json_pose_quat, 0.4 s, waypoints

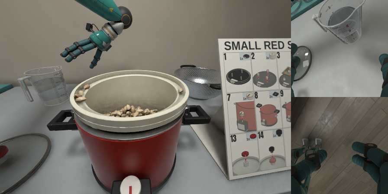R 437 -380 310, -1 -5 -100, 7 -100 5, 40, tips 0 -29 146, 12 28 147, -12 28 146. L 313 582 177, -68 35 -64, 70 56 -44, 126, tips 0 75 146, 12 -74 146, -12 -73 146. Base. Head 46 29. Camera 171 65 273, 61 63 -48, 72 -70 0
{"right": {"position": [0.437, -0.380, 0.310], "rotation": [0.023, 0.999, 0.036, -0.005], "gripper": 0.040, "thumb": [0.000, -0.029, 0.146], "index": [0.012, 0.028, 0.147], "middle": [-0.012, 0.028, 0.146]}, "left": {"position": [0.313, 0.582, 0.177], "rotation": [0.422, -0.466, -0.777, 0.028], "gripper": 0.126, "thumb": [0.000, 0.075, 0.146], "index": [0.012, -0.074, 0.146], "middle": [-0.012, -0.073, 0.146]}, "base": [0.000, 0.000, 0.000], "head": [0.800, 0.505]}

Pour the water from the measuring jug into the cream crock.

{"right": {"position": [0.437, -0.380, 0.311], "middle": [-0.012, 0.028, 0.147]}, "left": {"position": [0.279, 0.643, 0.134], "rotation": [0.516, -0.210, -0.823, -0.113], "middle": [-0.012, -0.074, 0.146]}}
